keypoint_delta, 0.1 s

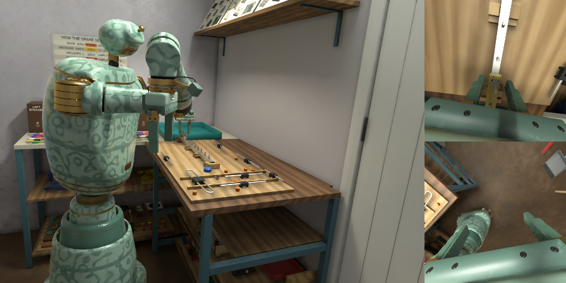R -114 169 691, 0 100 0, -13 0 -99, 110. L -148 350 1706, 0 100 0, -96 0 -29, 42. Base. Camera 440, 1 23 97, 100 -6 0

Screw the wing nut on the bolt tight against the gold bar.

R500500500 L501499500514501474483501526 B500500500
